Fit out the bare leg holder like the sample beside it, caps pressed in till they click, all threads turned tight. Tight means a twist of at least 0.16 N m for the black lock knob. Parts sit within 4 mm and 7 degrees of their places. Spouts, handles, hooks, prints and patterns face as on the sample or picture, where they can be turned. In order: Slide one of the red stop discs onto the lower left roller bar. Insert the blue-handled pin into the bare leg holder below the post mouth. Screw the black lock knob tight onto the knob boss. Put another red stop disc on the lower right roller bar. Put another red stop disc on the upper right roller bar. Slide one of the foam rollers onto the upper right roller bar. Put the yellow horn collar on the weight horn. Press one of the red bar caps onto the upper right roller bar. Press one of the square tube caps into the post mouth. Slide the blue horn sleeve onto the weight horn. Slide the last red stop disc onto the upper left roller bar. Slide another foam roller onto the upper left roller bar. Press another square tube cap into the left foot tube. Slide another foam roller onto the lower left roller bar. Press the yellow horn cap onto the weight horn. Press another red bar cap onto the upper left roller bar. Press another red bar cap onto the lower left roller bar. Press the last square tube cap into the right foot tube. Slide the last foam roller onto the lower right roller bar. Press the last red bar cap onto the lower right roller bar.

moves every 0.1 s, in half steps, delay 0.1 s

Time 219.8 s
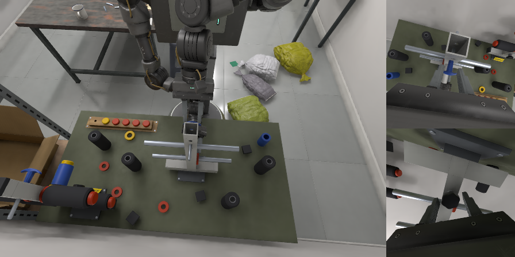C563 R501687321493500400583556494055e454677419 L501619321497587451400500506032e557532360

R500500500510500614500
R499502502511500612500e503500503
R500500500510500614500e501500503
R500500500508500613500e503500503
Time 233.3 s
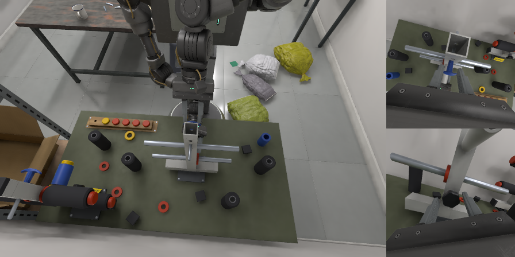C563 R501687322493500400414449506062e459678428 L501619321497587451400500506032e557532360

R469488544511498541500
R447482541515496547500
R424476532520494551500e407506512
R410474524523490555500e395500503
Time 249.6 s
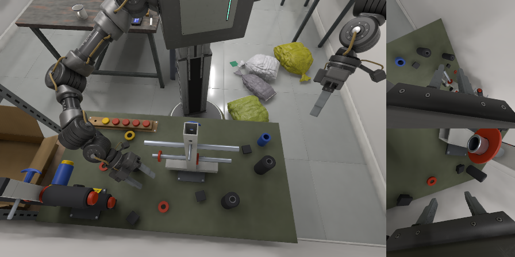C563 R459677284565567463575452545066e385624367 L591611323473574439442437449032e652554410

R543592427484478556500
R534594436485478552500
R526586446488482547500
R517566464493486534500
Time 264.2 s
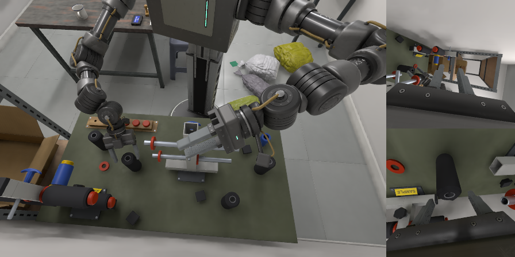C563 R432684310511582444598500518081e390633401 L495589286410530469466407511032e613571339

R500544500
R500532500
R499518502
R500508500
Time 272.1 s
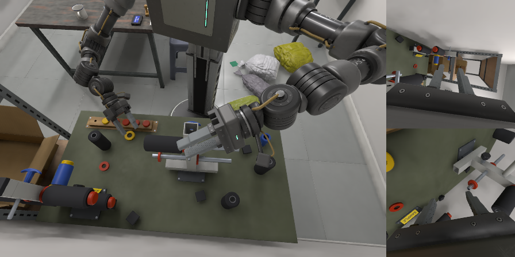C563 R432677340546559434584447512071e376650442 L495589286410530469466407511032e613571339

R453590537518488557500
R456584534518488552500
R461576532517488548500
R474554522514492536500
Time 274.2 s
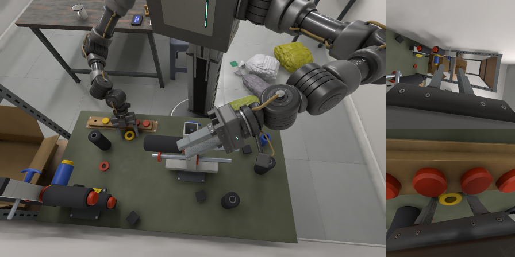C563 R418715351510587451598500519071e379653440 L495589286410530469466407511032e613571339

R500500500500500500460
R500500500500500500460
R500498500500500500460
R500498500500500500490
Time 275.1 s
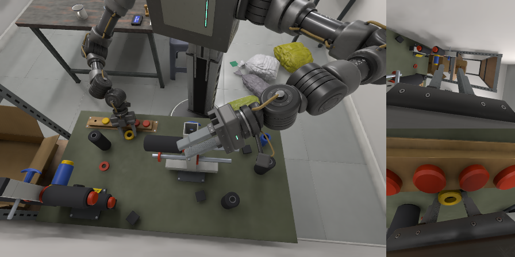C563 R418712351510587451598500519052e379652440 L495589286410530469466407511032e613571339

R548424494471486501500
R571414490458482502500
R593416490448478505500
R604418493443478507500
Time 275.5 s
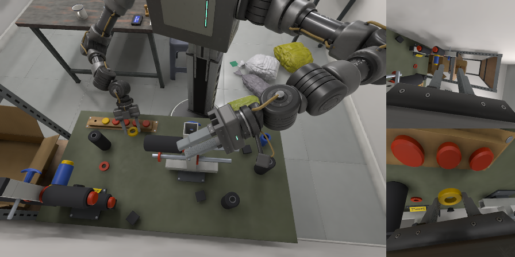C563 R429697349515574435595507529052e377652444 L495589286410530469466407511032e613571339

R613424494440478510500
R614430496440482510500
R614436496439486512500
R616438495438488514500
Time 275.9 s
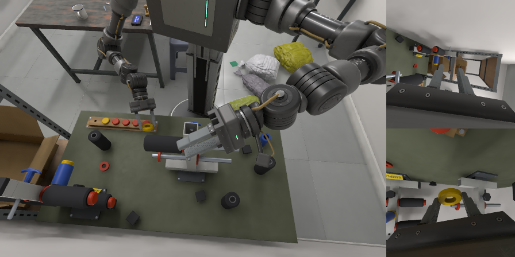C563 R452682348523545414590525537052e389664455 L495589286410530469466407511032e613571339

R615444493438492516500
R615446493438494516500
R619448490438496516500e610532490
R618448485439498516500e600522472
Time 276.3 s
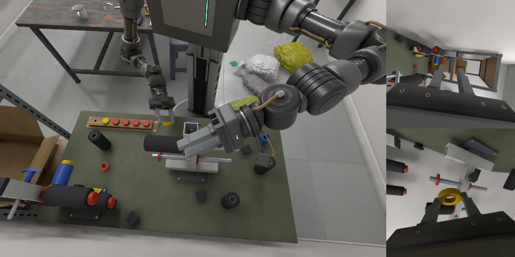C563 R475671347526507404584548526051e414676461 L495589286410530469466407511032e613571339

R612448480442502515500e595514457
R602450477445504514500
R583458477454502512500
R556470484469502507500
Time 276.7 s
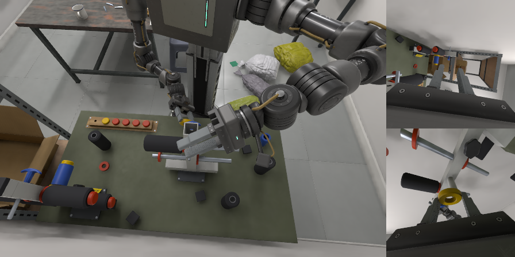C563 R497661343525471408578563502051e433680454 L495589286410530469466407511032e613571339

R530482490483500504500
R512492496493500501500
R502498501497500501500
hold
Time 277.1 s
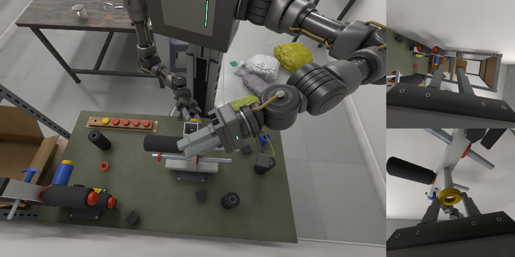C563 R503657341526462411576564495051e441679448 L495589286410530469466407511032e613571339

R500500500
hold
R499500497
R500500494
R499498487
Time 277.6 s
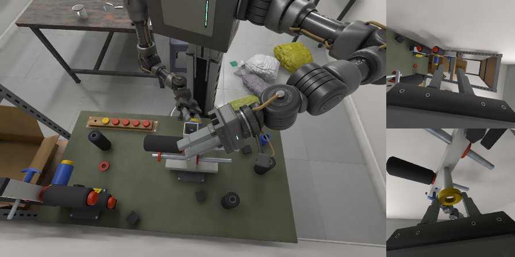C563 R503658341526462411576564495051e441679448 L496589286410530469466407511032e613571339

R498498478
R499498461
R497500449
R495500453
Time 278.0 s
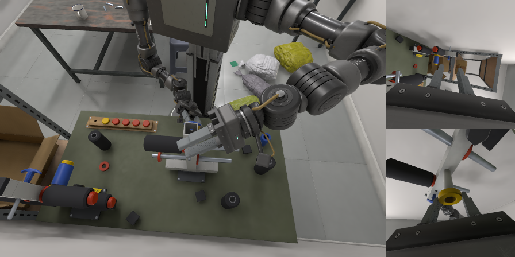C563 R503657337526462411576564495051e442678444 L495589286410530469466407511032e613571339

R497500471
R499498487
R499500497
hold
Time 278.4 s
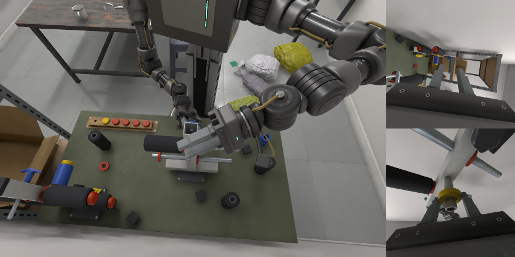C563 R503657329526462411576564495051e443677439 L495589286410530469466407511032e613571339

hold
hold
R500500500500500500515
hold
hold
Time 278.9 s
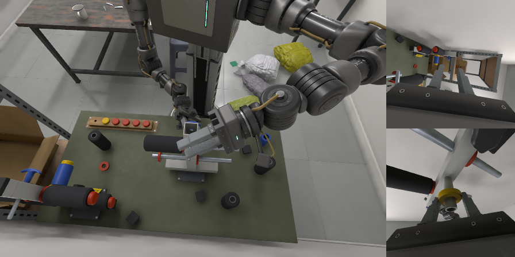C563 R502657329526462411576564495051e443677439 L495589286410530469466407511032e613571339

hold
hold
hold
R498500506
R497504514
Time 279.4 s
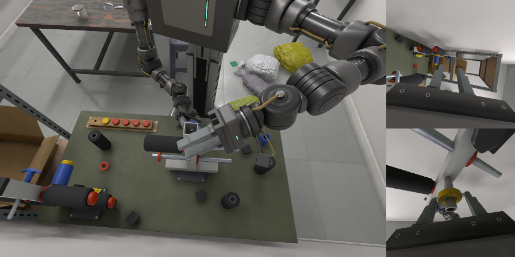C563 R503657329526462411576564495066e443677439 L495589286410530469466407511032e613571339

R491512529
R486520544
R475526557504498500492
R460534566514494502500
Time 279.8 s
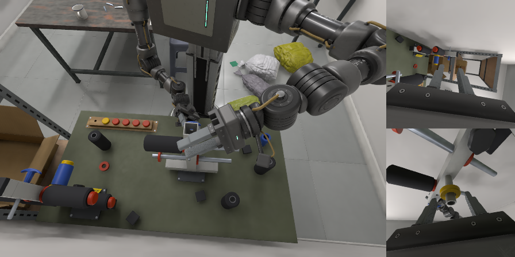C563 R501660336526462411576564495066e441678444 L496589286410530469466407511032e613571339

R441540565527488502500
R423544562540484503500e378490563
R405544552548482504500e359474551
R394544548554482505500e345456541
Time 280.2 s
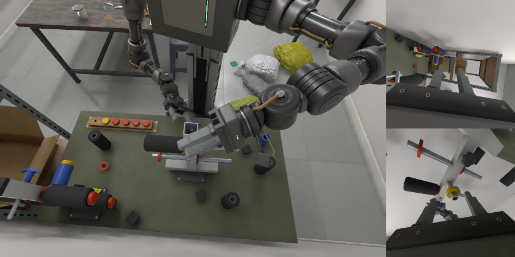C563 R488668349534483408575565515061e424679456 L496589286410530469466407511032e613571339

R388540541558482506500e341438524
R386536536558484506500e339418504
R384536531560486507500
R381536527560486507500
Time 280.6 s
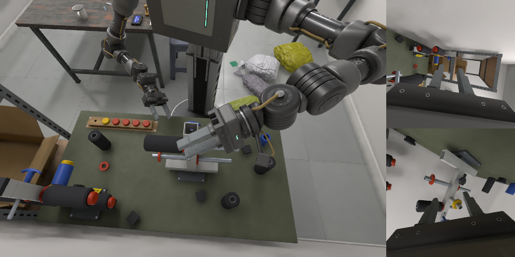C563 R465676357545521413568555548058e392667462 L495589286410530469466407511032e613571339

R377536526562488508500
R374540524563490510500
R378544524563492510500
R378548524562492512500
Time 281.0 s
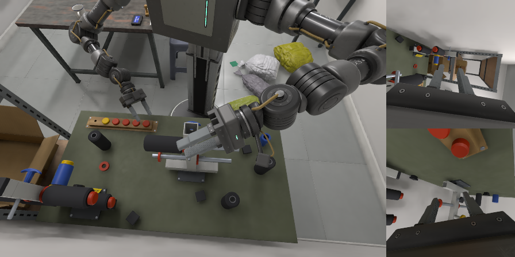C563 R441684362548557433561534572058e366643456 L495589286410530468466407511032e613571339

R386548525560494511500
R394548526558496513500
R417544523547498511500
R444534516534498507500
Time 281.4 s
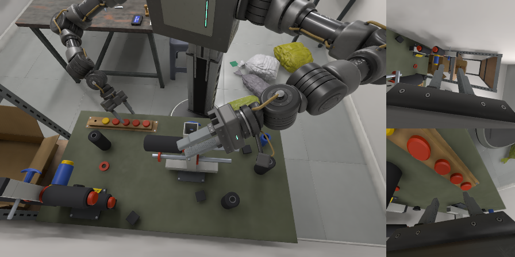C563 R418694367543582462557508582058e358627448 L495589286410530469466407511032e613571339

R471520508520498504500
R490508504
hold
hold
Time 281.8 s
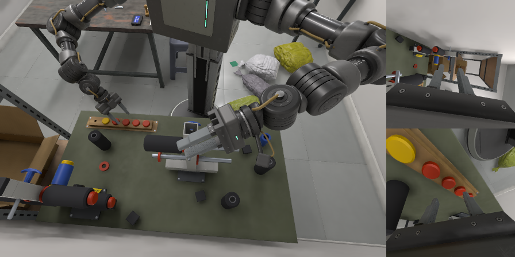C563 R412697369541587472556500583058e358625443 L495589286410530469466407511032e613571339

R501514498
R501528498e504506495
R503544499
R503548499
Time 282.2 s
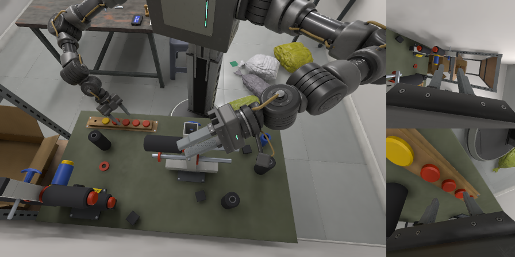C563 R412701369542587472556500583058e358626442 L495589286410530469466407511032e613571339

R502544501
R499530502
R499514502
hold
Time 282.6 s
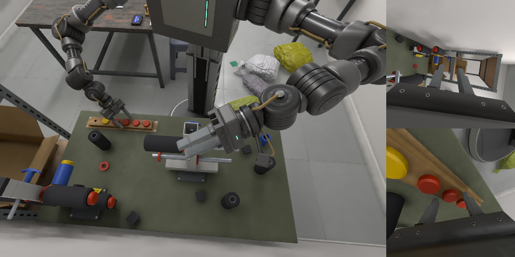C563 R413709369542587472556500583058e360629442 L495589286410530469466407511032e613571339

hold
R500500500500500500460
R500500500500500500460
R500500500500500500460
R500500500500500500460
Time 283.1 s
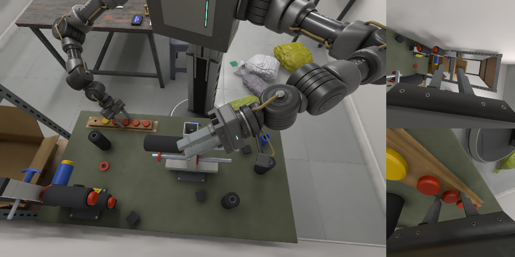C563 R413709369541587472556500583040e361630442 L495589286410530469466407511032e613571339

R500498500
R500492500
R500484500
R500474500
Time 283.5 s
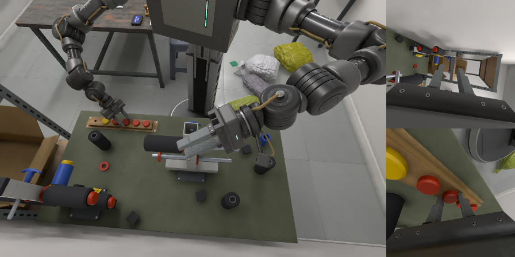C563 R413708369542587472556500583036e360629442 L495589286410530469466407511032e613571339

R502466501
R504462495500502496500
R510460485496504488500
R519444469494508472500
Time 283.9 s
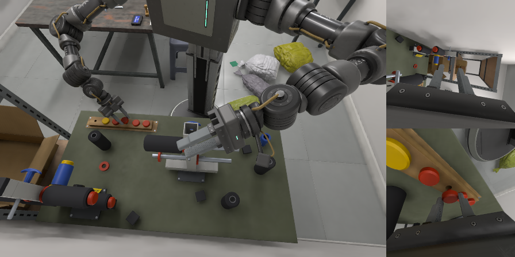C563 R413702368542586472556500583036e359627442 L495589286410530469466407511032e613571339

R529424456493510458500
R536408439491512447500
R542404429491514442500
R545406421492514439500
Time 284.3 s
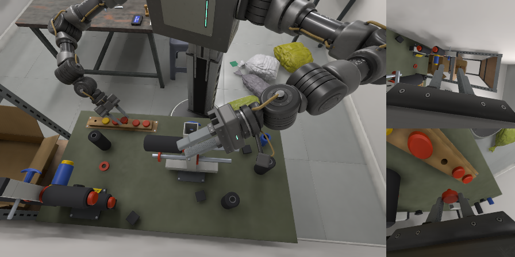C563 R418688360560572465560488579036e359626442 L495589286410530469466407511032e613571339

R546410419495510438500
R545414417495508438500
R545418415495506438500
R550422414498504436500
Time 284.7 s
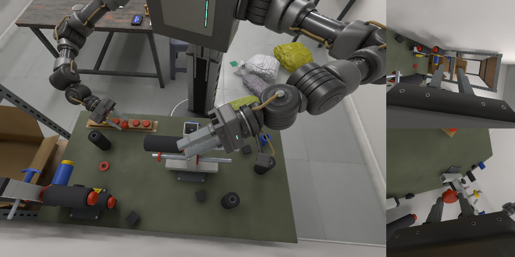C563 R427670344581540458556465575036e364631436 L495589286410530469466407511032e613571339

R552424415498502436500
R555426417499498439500
R558430420499496439500
R561432425498494441500
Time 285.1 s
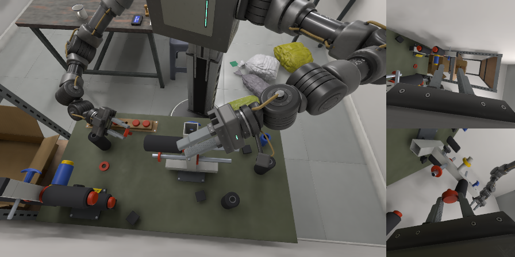C563 R438654327590501457536445575036e376639422 L495589286410530468466407511032e613571339

R559440435498494445500
R546452452499494459500
R530470469501496472500
R514484486500498485500
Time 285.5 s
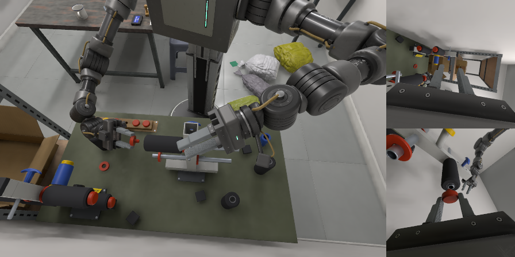C563 R449642314586468461510436576036e393642407 L496589286410530469466407511032e613571339

hold
hold
hold
hold
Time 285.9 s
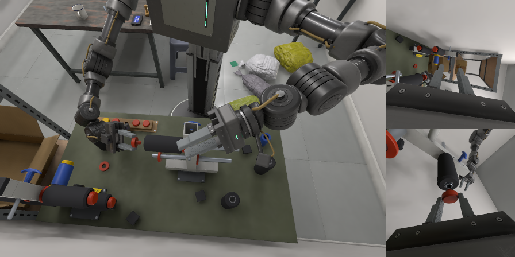C563 R451640312584462462505436576036e397643404 L495589286410530469466407511032e613571339

R504500500
R508498501
R517498500
R523498501
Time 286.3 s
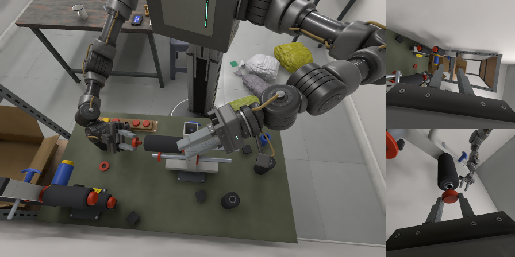C563 R452640312584462462505436576036e397643404 L495589286410530469466407511032e613571339

R529500499
R531500498
R536500497
R536500497
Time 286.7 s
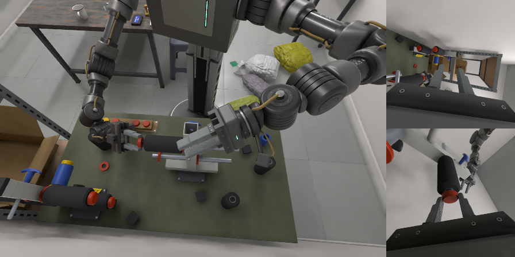C563 R457640312584462462505436576036e399644404 L495589286410530469466407511032e613571339

R538500498500500500500
R545500496
R546500497 L514500497
R546500497 L519500497
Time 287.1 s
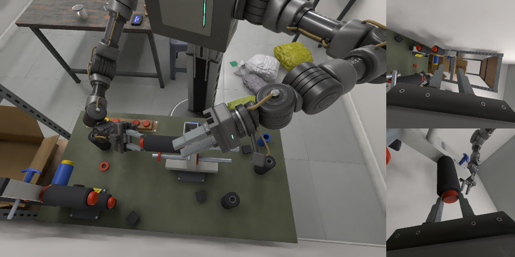C563 R458640311583460461506436577036e401646405 L493589287410530469465407511032e613571338

R548500498
L516500498
R549500496
R542500498
